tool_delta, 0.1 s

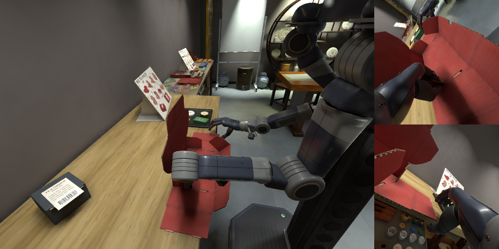R 136 503 780, -63 74 23, -70 -67 26, 62, tips 15 8 124, 21 85 125, 4 85 125, -13 86 122, -27 88 109. L -22 499 429, -22 97 5, -22 1 -98, 0, tips 17 -41 123, 23 -53 124, 3 -53 124, -12 -54 120, -27 -53 109. Base. Camera 1317, -2 49 87, 100 4 0

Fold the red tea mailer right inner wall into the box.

R503513511500500500501t500500500m500500500r500499500l499500500 L504502511499502500500t503469482i497517491m501508496r500501500l500500500
